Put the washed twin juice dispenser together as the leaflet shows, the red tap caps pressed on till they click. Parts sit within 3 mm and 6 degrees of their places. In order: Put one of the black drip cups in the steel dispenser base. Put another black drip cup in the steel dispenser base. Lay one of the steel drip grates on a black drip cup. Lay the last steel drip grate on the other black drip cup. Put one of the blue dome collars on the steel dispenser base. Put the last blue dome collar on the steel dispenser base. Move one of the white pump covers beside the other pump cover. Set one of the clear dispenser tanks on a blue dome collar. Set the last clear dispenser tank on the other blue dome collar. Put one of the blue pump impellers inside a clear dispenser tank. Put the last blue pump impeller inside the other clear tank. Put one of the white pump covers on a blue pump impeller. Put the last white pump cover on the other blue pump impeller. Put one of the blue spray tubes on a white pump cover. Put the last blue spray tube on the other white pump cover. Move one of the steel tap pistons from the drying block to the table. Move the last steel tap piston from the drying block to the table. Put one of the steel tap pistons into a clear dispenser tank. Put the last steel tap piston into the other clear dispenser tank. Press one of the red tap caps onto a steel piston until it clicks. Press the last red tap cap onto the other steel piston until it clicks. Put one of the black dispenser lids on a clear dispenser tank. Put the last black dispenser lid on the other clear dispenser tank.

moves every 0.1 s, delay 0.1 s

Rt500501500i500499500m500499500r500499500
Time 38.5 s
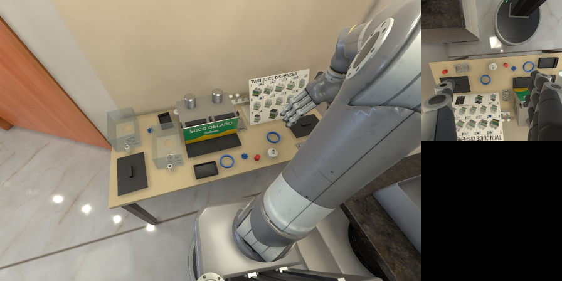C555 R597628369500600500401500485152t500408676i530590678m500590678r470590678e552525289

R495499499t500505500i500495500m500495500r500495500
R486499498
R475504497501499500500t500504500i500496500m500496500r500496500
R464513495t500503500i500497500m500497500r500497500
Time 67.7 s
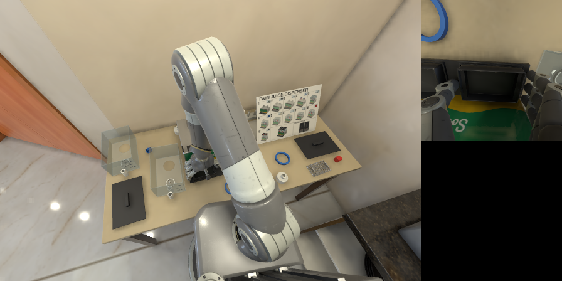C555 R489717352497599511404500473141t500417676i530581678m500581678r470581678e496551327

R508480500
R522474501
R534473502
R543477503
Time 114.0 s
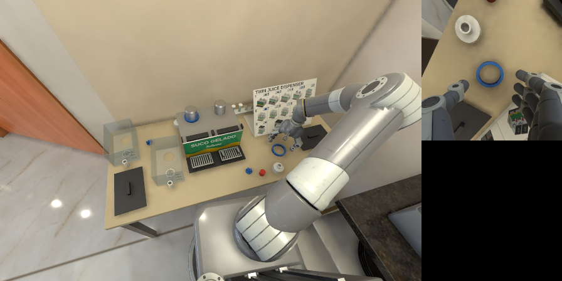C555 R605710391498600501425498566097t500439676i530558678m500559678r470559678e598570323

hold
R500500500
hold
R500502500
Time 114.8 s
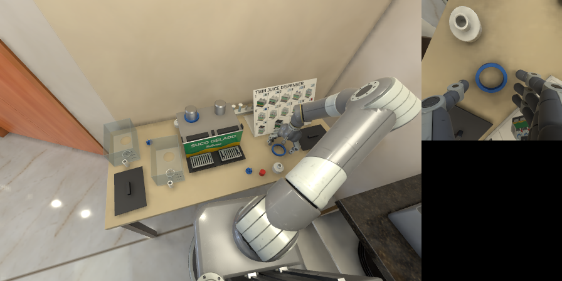C555 R605718390498600501425498566097t500439676i530558678m500559678r470559678e599574326

R500517501e505513504
R500511500
R500505499
hold
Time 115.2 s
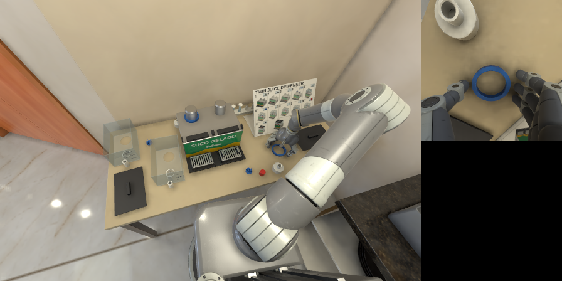C555 R605725391498600501425498566097t500439676i530558678m500559678r470559678e600579328

hold
hold
Rt500504500i500496500m500496500r500496500
Rt500505500m500495500
Rt500505500i500495500r500495500
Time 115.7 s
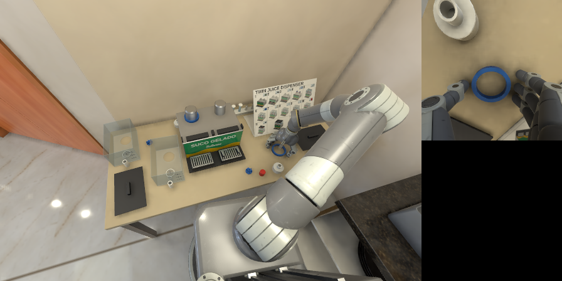C555 R605725390499600501425498566094t500440676i530557678m500557678r470557678e600579328

Ri500495500m500495500r500495500
Rt500503500i500495500m500495500r500495500
Rt500503500i500495500m500495500r500495500
Rt500505500i500495500m500495500r500495500
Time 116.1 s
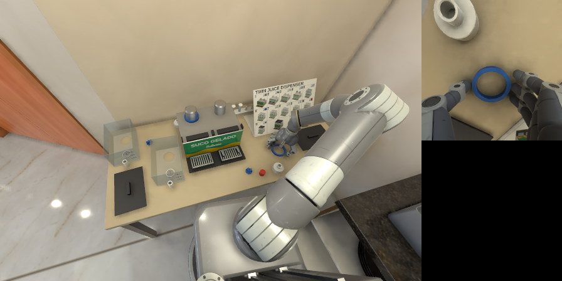C555 R605725390499600501425498566085t500443676i530551678m500551678r470552678e600579328

Rt500505500i500495500m500495500r500495500
Rt500505500i500495500m500495500r500495500
Rt500500501i500495500m500500499r500495500
Ri500495500m500501500r500495500
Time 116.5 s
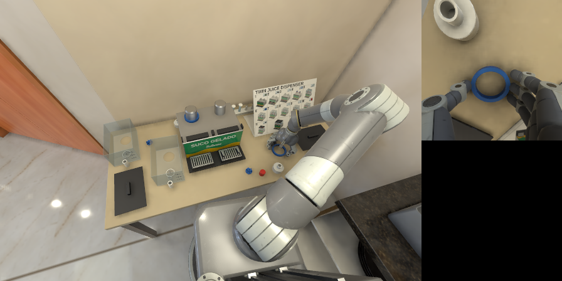C555 R605725390499600501425498566080t500445676i530545678m500548678r470546678e600579328

Ri500495500r500495500
Ri500495500r500495500
R501501500i500495500r500495500
Rt500499500i500494500r500495500
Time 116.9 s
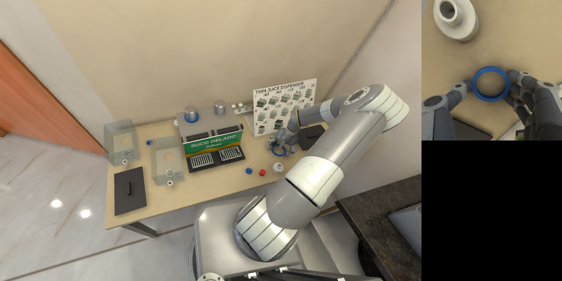C555 R605724391499600501425498566082t500444676i530539678m500550678r470540678e600578328

Ri500494500r500499500
Rt500502500i500499500m500499500r500499500
Rt500508499i500499499m500496499r500497499
Rt500513499i500496499m500494500r500495499
Rt500513499m500494500
Rt500513499i500493499m500494500r500493499
Rt500513499i500492499m500493499r500492499
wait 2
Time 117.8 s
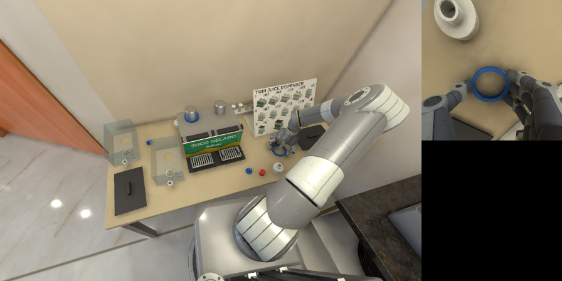C555 R605725391499600501425498566078t500445676i530537678m500547678r470538678e600579328

R499491500
R497479501
R492467504500501500500
R486460507500502500500
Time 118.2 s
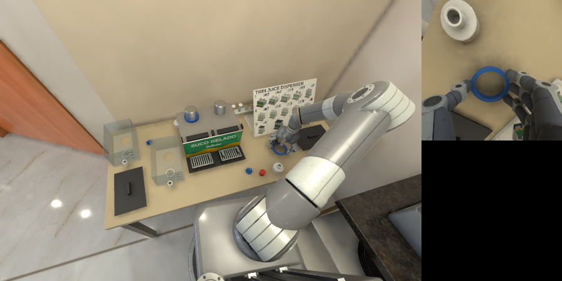C555 R603716391499600502425498567078t500445676i530537678m500547678r470538678e598572326

R479459510500502500500
R474459512500502500500
R470461514499503500500
R468463515499503500500
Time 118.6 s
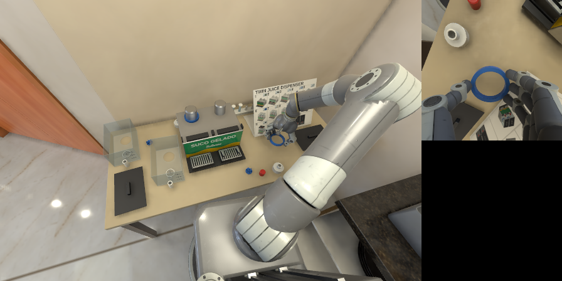C555 R592698396499600502428498569078t500445676i530537678m500547678r470538678e589560324

R466465516500503501500
R465467516500504501500
R465469516500504500500e481488502
R462469518500503500500e482490503
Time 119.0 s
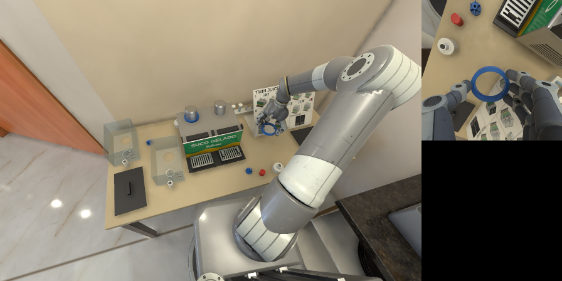C555 R577683403499600502432498573078t500445676i530537678m500547678r470538678e580553324

R462470518499503500500
R462473517499504500500
R461474518500504501500
R460474518500504501500
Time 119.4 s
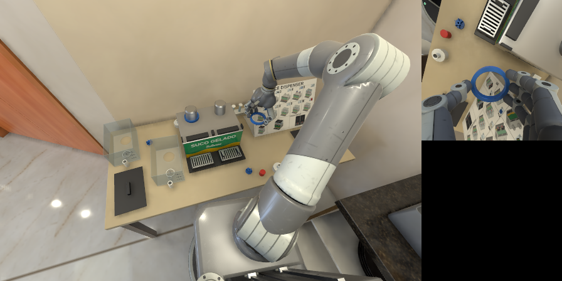C555 R559670411499600502436498577078t500445676i530537678m500547678r470538678e571549326

R459476519500504500500
R458477520500504500500
R458479520500504500500
R458481520500504500500
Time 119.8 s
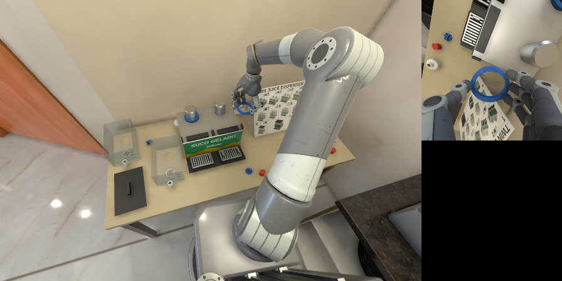C555 R540659420499600502442498581078t500445676i530537678m500547678r470538678e560549331

R457485520500504500500
R455488520501504500500
R456496519501504500500e480514518
R460505518500504500500
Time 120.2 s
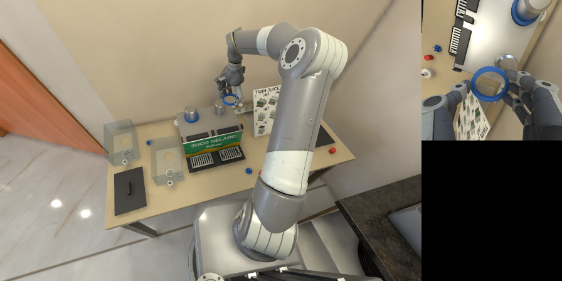C555 R521654429500600502447498585078t500445676i530537678m500547678r470538678e550553339

R474514513
R488516506
R497510501501500501500
hold
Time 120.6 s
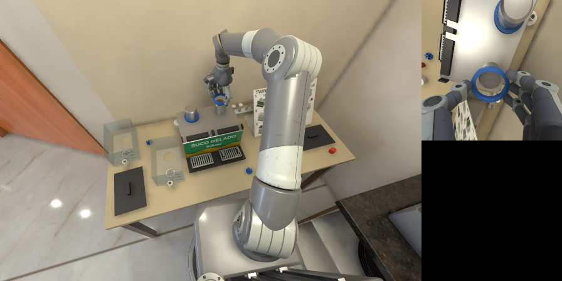C555 R513660432499600502449498586078t500445676i530537678m500547678r470538678e546559344

hold
hold
R501506500
R501512500501500501500
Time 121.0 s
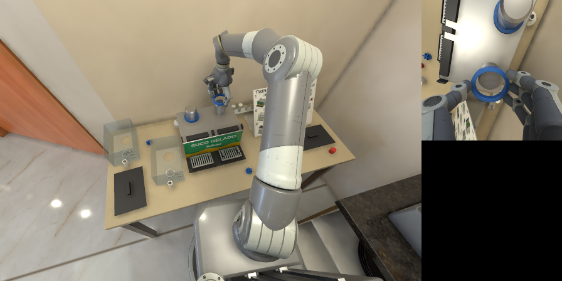C555 R513661433499600502449498586078t500445676i530537678m500547678r470538678e547559344

R500513500
R500511500
R500513500
R500517500
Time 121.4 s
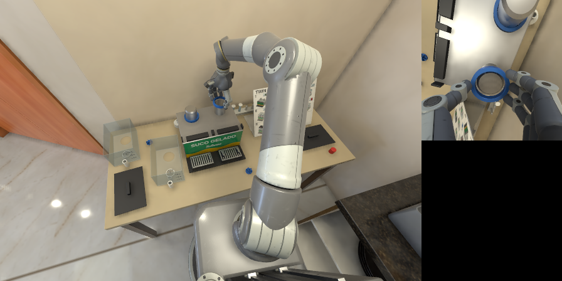C555 R513667433498600503449497586078t500445676i530537678m500547678r470538678e547561345

R500520500
R500522500
R500523500
R500522500
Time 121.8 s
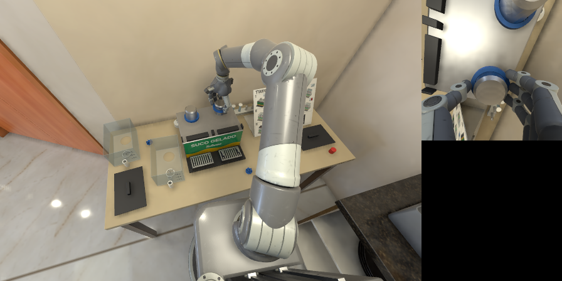C555 R513676433498600502449497586078t500445676i530537678m500547678r470538678e547565348

R500517499
R500510500
R501505500
hold
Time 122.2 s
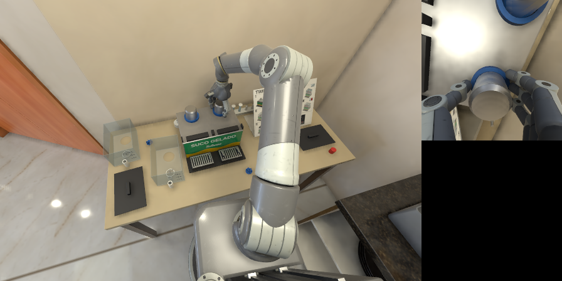C555 R513682433498600503449497586078t500445676i530537678m500547678r470538678e547567350

hold
Rt500507500i500496499m500497500r500496499
Rt500499500i500499500m500499500r500499500
Rt500498500i500502500m500501500r500502500
Rt500497500i500503500m500503500r500503500
Rt500497500i500504500m500504500r500504500
Rt500492500i500512500m500508500r500512500
Rt500488500i500519500m500509500r500518500
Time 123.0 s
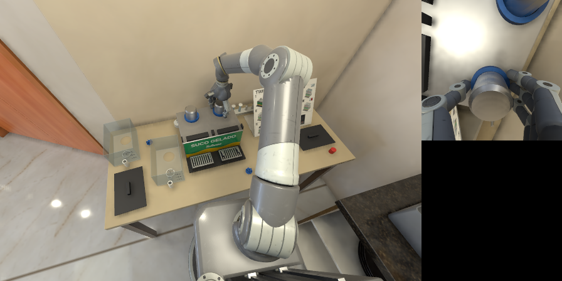C555 R513682433498600502449497586085t500442676i530541678m500551678r470542678e547567350

Rt500488500
Rt500490500
hold
hold
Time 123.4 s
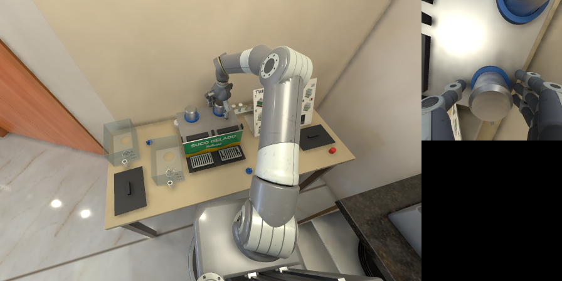C555 R513682433498600502449497586105t500430676i530558679m500558678r470558678e547567350

Rt500499499
Rt500500499
Rt500501499
Rt500503500
R500494500t500499501i500505500m500505500r500506500
R500485500t500500501
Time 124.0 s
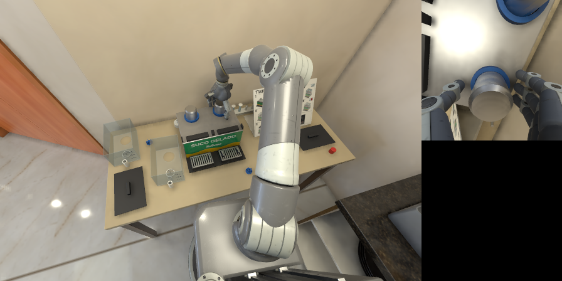C555 R513681432498600503449497586106t500430675i530559679m500559678r470560678e547566349

R501474500t500502501r500504500
R501465500t500505500m500502500e503486491
R504461500500496500500
R512461501499488499500
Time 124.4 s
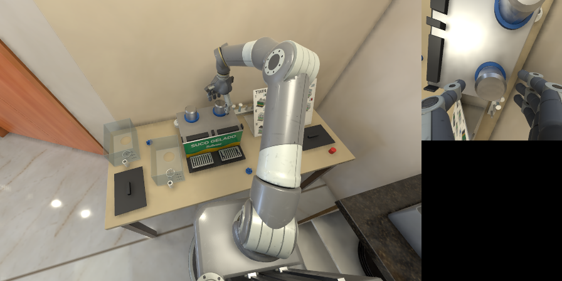C555 R514667433498600503447496584107t500433676i530563678m500563678r470563678e548561345

R519467501498480499500
R523476501498476499500
R522488501499479499500
R515500501499485499500
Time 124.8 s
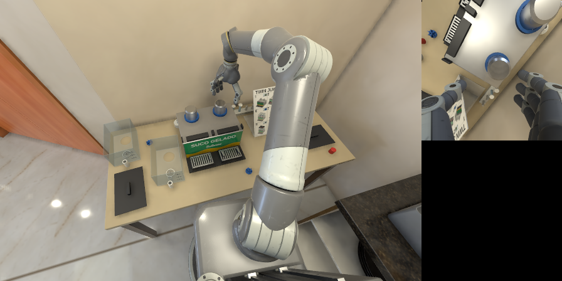C555 R523656433499600501423499563106t500434676i530563678m500563678r470563678e552558342

R507506501499491499500
R502504501
hold
hold
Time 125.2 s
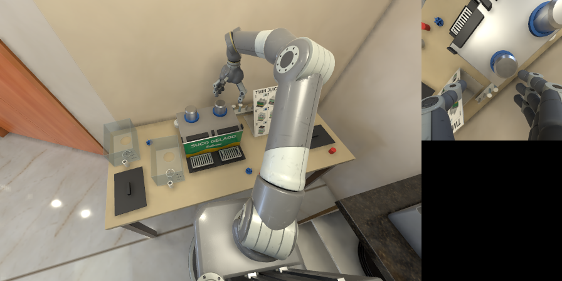C555 R525658433500600500418500557106t500434676i530563678m500563678r470563678e553559343

B501500503
B504500513
B509500528
B514501542
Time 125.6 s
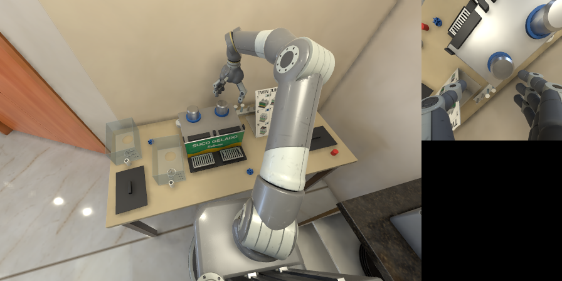C555 R525657433500600500418500557106t500434676i530563678m500563678r470563678e553559343

R497501501 B518501554
B520501561
B521501567
B523502571
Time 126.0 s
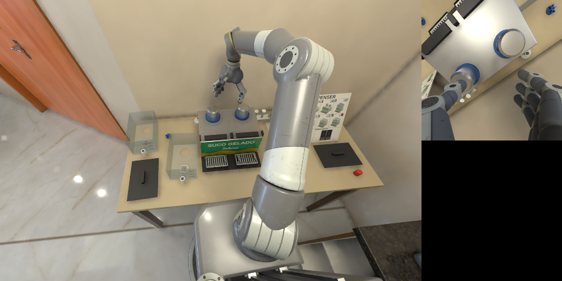C555 R525658433500600500418500557106t500434676i530563678m500563678r470563678e553559343

R499499499500499500500 B523502571
R499500500 B522501565
B519501558
B516501552
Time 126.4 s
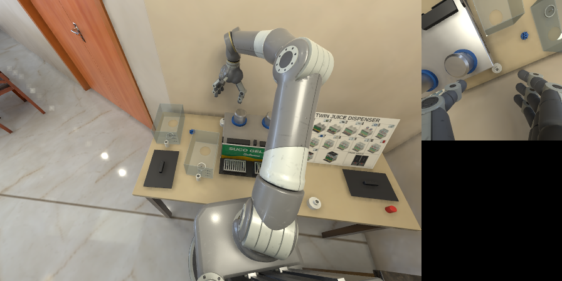C555 R525658433500600500417500556106t500434676i530563678m500563678r470563678e553559343

B513501540
B509501526
R503500500 B504500512
R504499499500501501500
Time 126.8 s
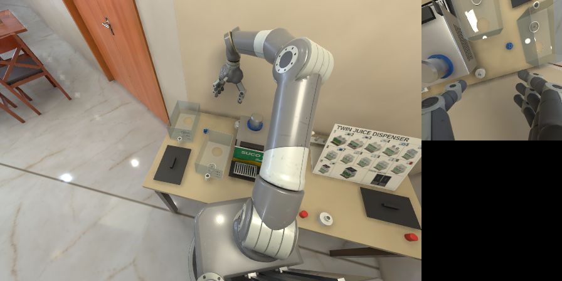C555 R525658433500600500417500556106t500434676i530563678m500563678r470563678e553559343

hold
hold
hold
R504498500500496500500t500507500i500494500m500494500r500494500
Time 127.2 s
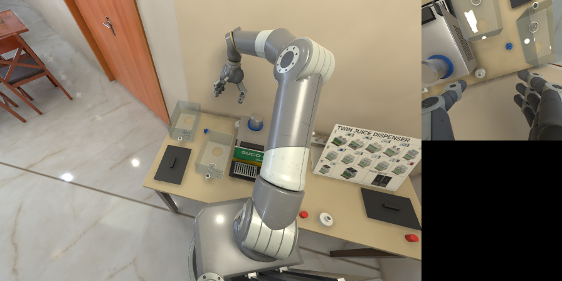C555 R526658433499600500418500557106t500434676i530563678m500563678r470563678e554559343

R509498501500492499500t500512500i500489500m500488500r500489500
R513502502500488499500t500511500i500489500m500488500r500489500
R515509502499484499500t500508500i500489500m500489500r500489500
R519515502499480499500t500505500i500495500m500495500r500495500
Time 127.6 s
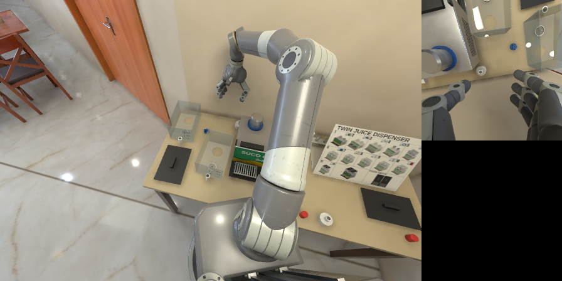C555 R531659434501600499409501541083t500444676i530551678m500551678r470552678e556561343

R522520502500477498500t500505500i500496500m500496500r500495500
R523523501500476498500t500497500i500497500m500497500
R523525502500476498500t500504500i500494500m500495500r500494500
R522527502500477498500i500499500m500499500r500499500
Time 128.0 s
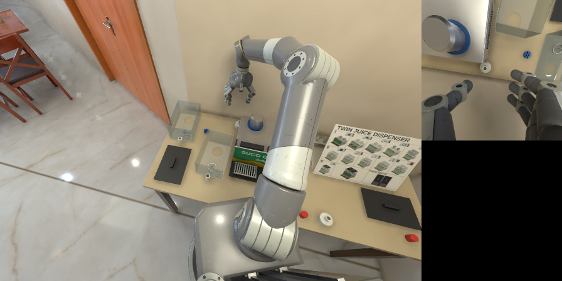C555 R541669435503600499400504505077t500446676i530546678m500546678r470546678e561565345

R520528502500479498500t500508499i500497499m500497499r500497499
R514524502501486499500t500503500i500502500m500501500r500502500
R508517501501492500500
R504509500i500502500r500502500
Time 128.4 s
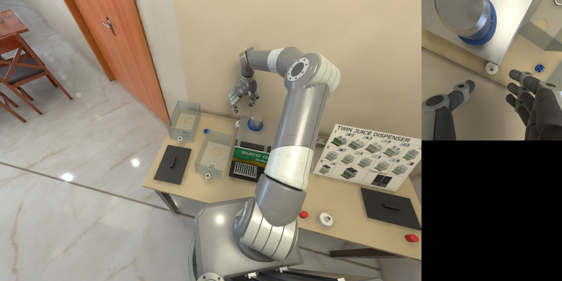C555 R547679436505600501402505481071t500452676i530546678m500546678r470546678e565570347

R501502500
R500499500500500499500m500501500
hold
Rt500512500i500489500m500489500r500489500
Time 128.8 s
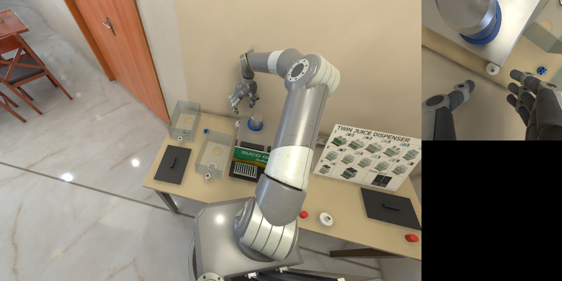C555 R548680436506600501402506481072t500451676i530547678m500546678r470547678e565571347

Rt500517500m500490500r500494502
Rt500516500i500490500m500490500r500486498
Ri500491500m500490500r500486497
Ri500494500m500491500r500486497
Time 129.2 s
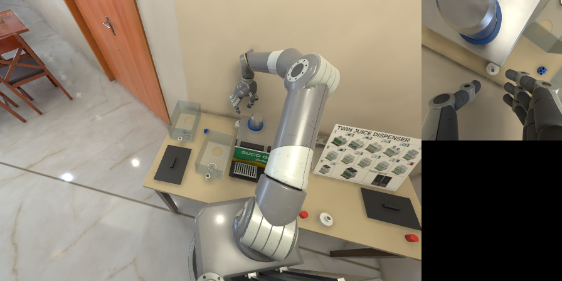C555 R548680436506600501402506481044t500467676i530535678m500534678r470532677e565571347

Rm500494500r500487496
Rr500487496
Rr500487495
Rr500487495
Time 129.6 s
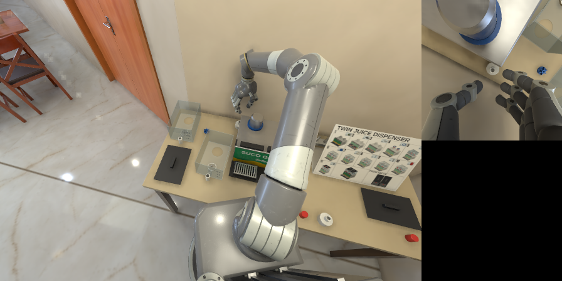C555 R548680436506600501402506481037t500469676i530531678m500529678r470516672e565571347

Rr500488494
Rr500488494
Rr500488493
Rr500489493
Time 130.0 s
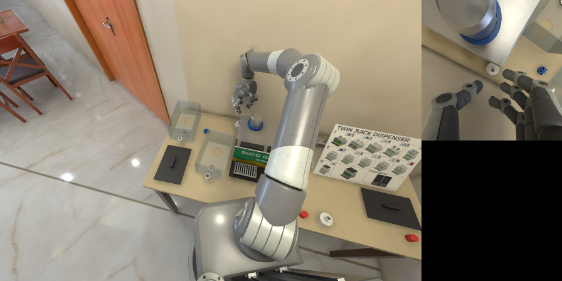C555 R548680436506600501402506481036t500469676i530531678m500529678r470501665e565571347

R500501500r500489493
R500504503r500490492
R501508506r500490492
R501512506r500492494e502512506
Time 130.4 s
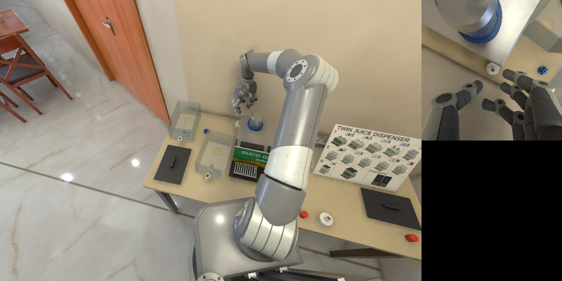C555 R548682437506600501402506481036t500469676i530531678m500529678r470488655e564573348

R501514504
R501516501r500498498
R500518500
R499519500
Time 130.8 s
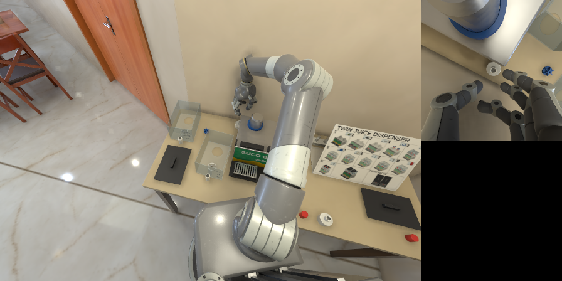C555 R548689438506600501402506481036t500469676i530531678m500529678r470484652e565577351

R500519500
R500518500
R500518500
R500518500
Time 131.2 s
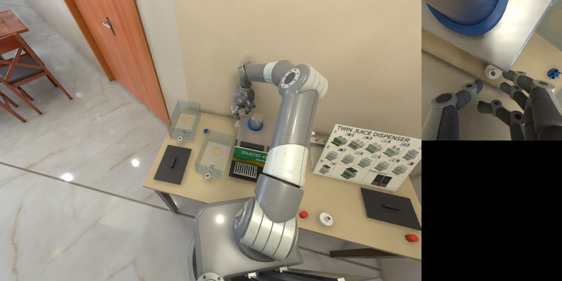C555 R548698438506600501402506481036t500469676i530531678m500529678r470484651e565582353

R500518500
R500519500
R500519500
R500518499
